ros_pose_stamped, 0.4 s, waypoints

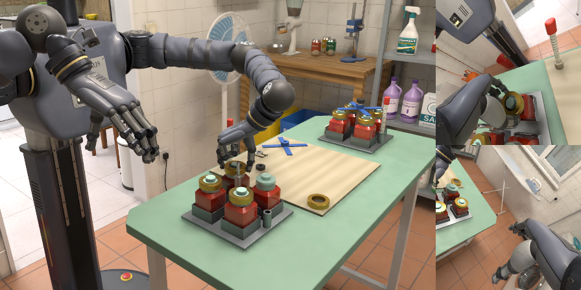R 490 -225 287, 1 0 -100, 94 34 1, 96, tips 15 -12 123, 21 106 124, 4 106 125, -13 107 122, -28 104 102. L 485 132 110, 0 -1 -100, 95 31 0, 34, tips 16 -12 125, 15 -78 125, 6 -45 62, -11 -43 56, -22 -42 50. Base. Camera 990 -634 557, -54 74 -39, 81 59 -1
right_pose: {position: {x: 0.4896, y: -0.2251, z: 0.2874}, orientation: {x: 0.575, y: 0.818, z: 0.001, w: 0.003}}
right_gripper: {position: 0.0960}
right_thumb: {thumb_x: 0.0149, thumb_y: -0.0120, thumb_z: 0.1231}
right_index: {index_x: 0.0211, index_y: 0.1056, index_z: 0.1242}
right_middle: {middle_x: 0.0039, middle_y: 0.1063, middle_z: 0.1253}
right_ring: {ring_x: -0.0125, ring_y: 0.1067, ring_z: 0.1216}
right_little: {little_x: -0.0282, little_y: 0.1044, little_z: 0.1022}
left_pose: {position: {x: 0.4848, y: 0.1316, z: 0.1096}, orientation: {x: 0.588, y: 0.809, z: -0.004, w: 0.003}}
left_gripper: {position: 0.0344}
left_thumb: {thumb_x: 0.0158, thumb_y: -0.0122, thumb_z: 0.1246}
left_index: {index_x: 0.0146, index_y: -0.0783, index_z: 0.1255}
left_middle: {middle_x: 0.0063, middle_y: -0.0449, middle_z: 0.0624}
left_ring: {ring_x: -0.0106, ring_y: -0.0426, ring_z: 0.0556}
left_little: {little_x: -0.0219, little_y: -0.0417, little_z: 0.0505}
base: {forward: 0.0000, left: 0.0000, turn_left: 0.000}

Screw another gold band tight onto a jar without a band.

right_pose: {position: {x: 0.4897, y: -0.2250, z: 0.2869}, orientation: {x: 0.575, y: 0.818, z: 0.001, w: 0.003}}
left_pose: {position: {x: 0.4852, y: 0.1325, z: 0.1091}, orientation: {x: 0.621, y: 0.784, z: -0.001, w: -0.001}}
left_gripper: {position: 0.0416}
left_thumb: {thumb_x: 0.0158, thumb_y: -0.0082, thumb_z: 0.1246}
left_index: {index_x: 0.0149, index_y: -0.0844, index_z: 0.1253}
left_middle: {middle_x: 0.0063, middle_y: -0.0444, middle_z: 0.0649}
left_ring: {ring_x: -0.0107, ring_y: -0.0423, ring_z: 0.0575}
left_little: {little_x: -0.0217, little_y: -0.0412, little_z: 0.0525}
